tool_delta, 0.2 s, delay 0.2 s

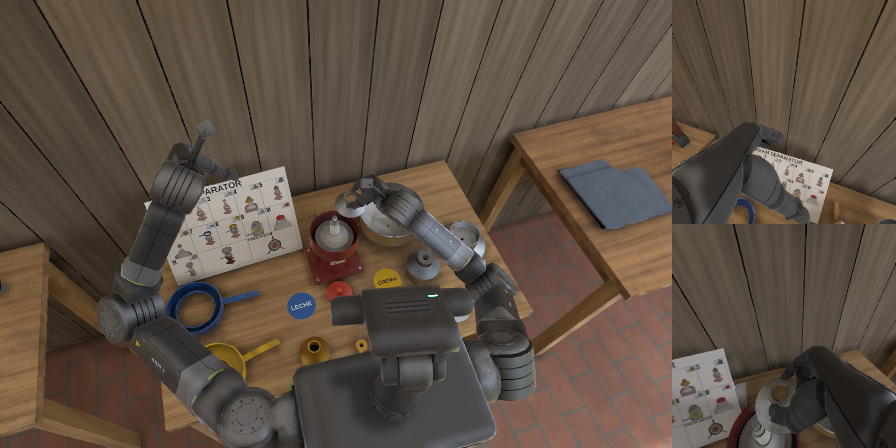R 60 977 716, -62 77 16, 23 -1 97, 23, tips 15 20 124, 15 70 125, 6 45 63, -10 43 56, -22 42 51. L -249 705 602, 38 77 51, 80 0 -60, 96, tips 15 12 123, 21 -106 124, 4 -106 125, -13 -107 122, -28 -104 102. Base. Camera 2040, 1 84 54, 100 -1 0

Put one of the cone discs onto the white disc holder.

R527463525503500499485t502516497i501485496m500500500r500500500l500500500 L500500500 B500500500
